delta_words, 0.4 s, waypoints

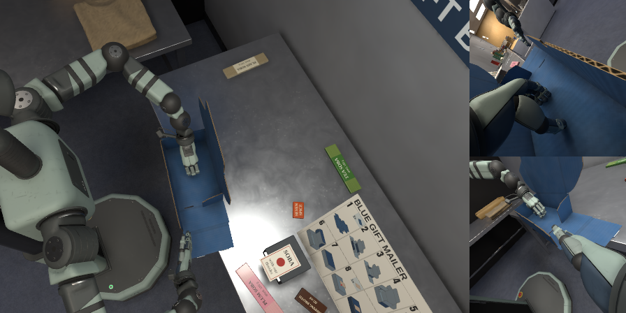R -171 1214 184, -81 37 46, 58 34 74, 25, tips 47 87 63, 22 120 81, 4 129 86, -15 122 81. L -121 1283 501, 4 100 1, -27 0 96, 49, tips 13 -7 104, 18 -70 105, 3 -68 105, -10 -70 102. Base. Camera 2097, 4 92 39, 100 -4 0

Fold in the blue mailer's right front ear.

R left 55 down 20 away 20 ccw 1 open 1t499500500i501500500m500499500 L left 3 down 12 away 2 tipaway 1 ccw 1 tipleft 1 close 15t500496501i500501501m500499500r500500500 B500500500
